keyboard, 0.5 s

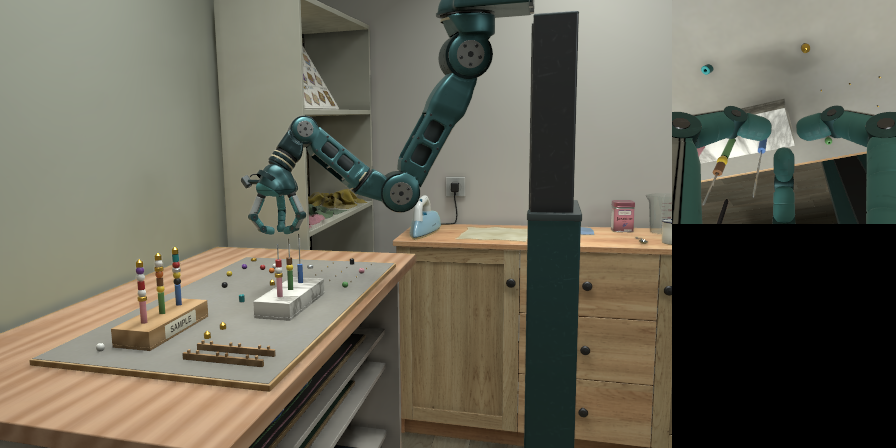R -138 258 1480, 1 100 0, 88 -1 47, 25, tips 0 -21 136, 18 10 136, -18 10 136. Base. Camera 405, 0 16 99, 100 3 0

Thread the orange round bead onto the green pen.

> a24 f50 w103 e15
